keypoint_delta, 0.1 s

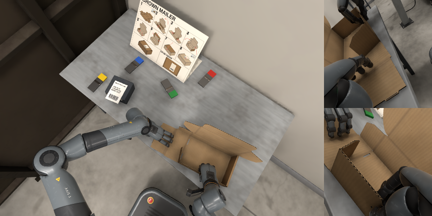R 201 975 -13, -3 99 -10, 20 11 97, 0, tips 17 41 123, 24 56 124, 6 52 124, -13 49 121. L -26 1012 171, -5 100 3, -91 -6 41, 96, tips 17 37 106, 32 -130 106, 6 -132 107, -20 -131 104. Base. Camera 1827, 1 95 31, 100 -1 0

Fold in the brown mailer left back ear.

R499508501499499492501501500t506535480i498477489m500490494r500500500 L498501534495500485505500511t500501499i500500500m500500500r500499500 B500500500
